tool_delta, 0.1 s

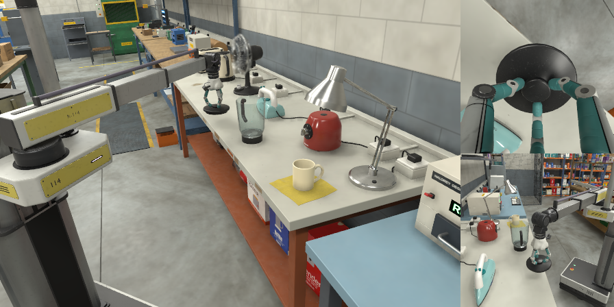R -117 582 1810, 0 100 0, -49 0 87, 45, tips 0 -32 146, 26 15 145, -26 15 145. Camera 1590, -3 44 90, 100 7 0

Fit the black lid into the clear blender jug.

R501500472500500500485t500528487i469481481m530480483
